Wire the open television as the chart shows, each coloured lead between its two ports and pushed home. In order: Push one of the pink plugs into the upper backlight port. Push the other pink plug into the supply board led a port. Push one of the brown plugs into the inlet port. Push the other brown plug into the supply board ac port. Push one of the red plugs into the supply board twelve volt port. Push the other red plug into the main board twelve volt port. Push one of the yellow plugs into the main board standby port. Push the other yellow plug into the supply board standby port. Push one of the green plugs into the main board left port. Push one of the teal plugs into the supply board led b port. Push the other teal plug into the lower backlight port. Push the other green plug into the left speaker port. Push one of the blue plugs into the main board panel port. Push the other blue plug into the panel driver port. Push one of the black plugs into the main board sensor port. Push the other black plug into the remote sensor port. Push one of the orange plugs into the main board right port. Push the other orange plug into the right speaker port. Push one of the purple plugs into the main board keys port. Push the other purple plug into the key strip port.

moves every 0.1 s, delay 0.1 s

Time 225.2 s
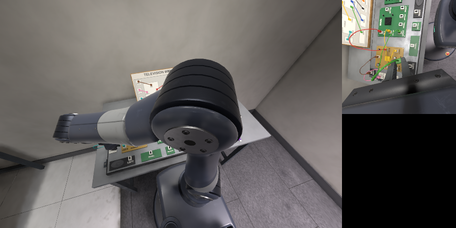C551 R450620312528590534556513418015e509527276 E485551

R484555486497524491500
R489557490497518489500
R493553493498511489500
R496544495499505491500
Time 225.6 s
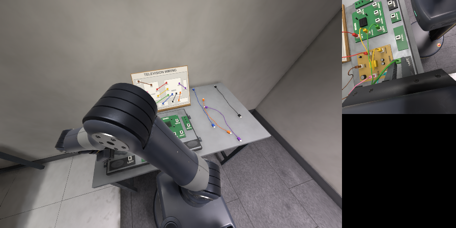C551 R443644305550585517528503404015e482539281 E485551

R498530497499501495500
R500516499
R501506500
R501501500
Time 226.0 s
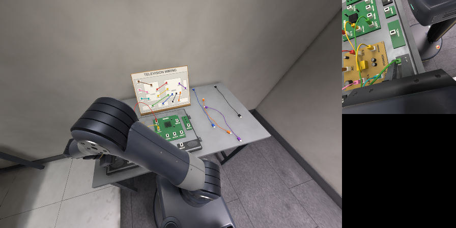C551 R442655304556582515526500403015e470549283 E485551

hold
hold
R501505501
R501510501
R501509501
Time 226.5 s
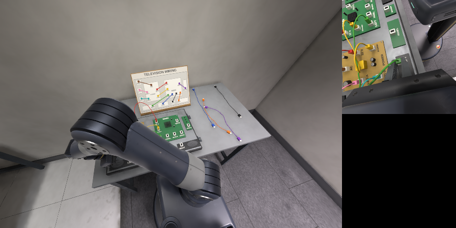C551 R442657305556582515526500403015e469550284 E485551

R501507500
R502508500
R501509500
hold
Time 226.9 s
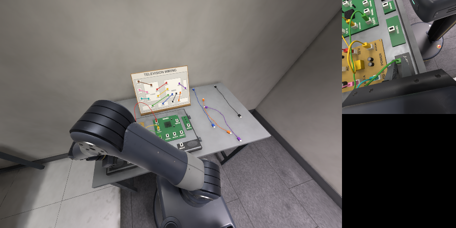C551 R442660305556582515526500403015e467552284 E485551

R501505500
hold
hold
R502507500
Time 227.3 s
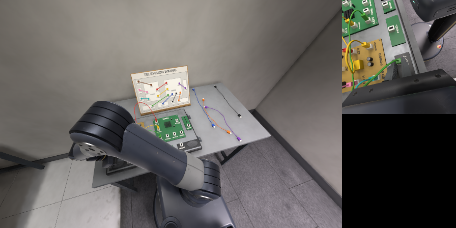C551 R442661305556581515526500403015e466552284 E485551

R503510500
R503511500
R504513500
hold
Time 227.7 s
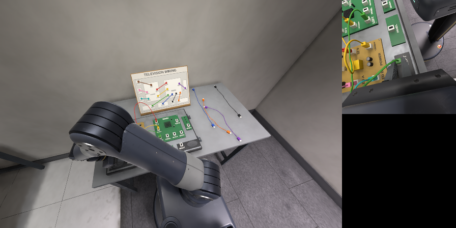C551 R442662305556581515526500403015e465553284 E485551

hold
R502507500
R501501500
R501500500
hold
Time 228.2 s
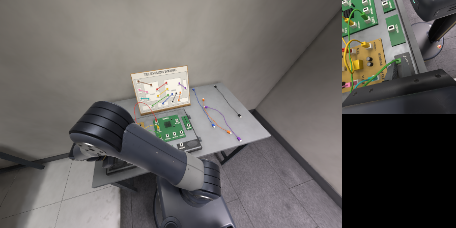C551 R442662305556581515526500403014e466553284 E485551

hold
R501500499500500501512
hold
hold
R501499500
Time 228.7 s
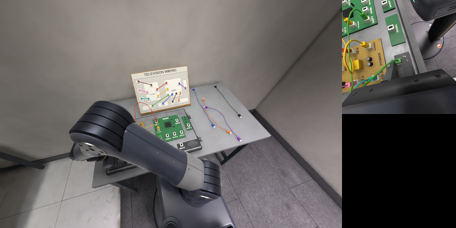C551 R442662304555582515526500403023e466552284 E485551

R497493500
R491482498500500501500
R488468497500499506505
R488453499501500512500
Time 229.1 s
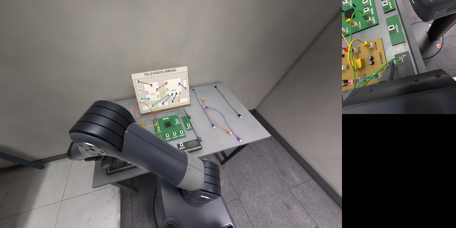C551 R440658304555582515526500403026e468551283 E485551

R492444502500501517500
R498442505497502519500
R506443510496504520500
R512446515495506521500
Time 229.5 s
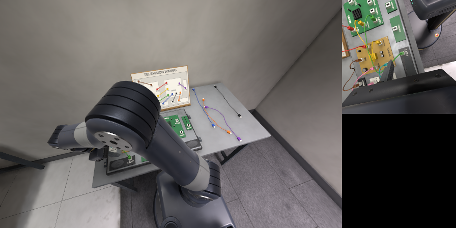C551 R436635305534593514524505403031e487536281 E485551

R519452522495509521500
R526462530495512519500
R532473537495514518500
R536485541495516515500
